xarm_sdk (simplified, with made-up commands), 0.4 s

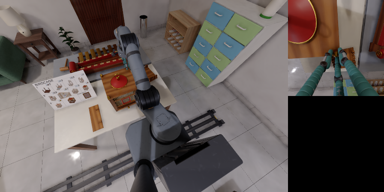R 700 1 284, -1 1 -100, 78 62 0, 23. Base. Camera 0 142 963, 45 -20 -87, -41 -91 0
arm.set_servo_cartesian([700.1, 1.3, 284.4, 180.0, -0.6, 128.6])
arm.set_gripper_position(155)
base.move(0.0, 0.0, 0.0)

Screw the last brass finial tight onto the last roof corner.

arm.set_servo_cartesian([701.1, 1.1, 284.3, 180.3, -0.2, 76.4])
arm.set_gripper_position(90)
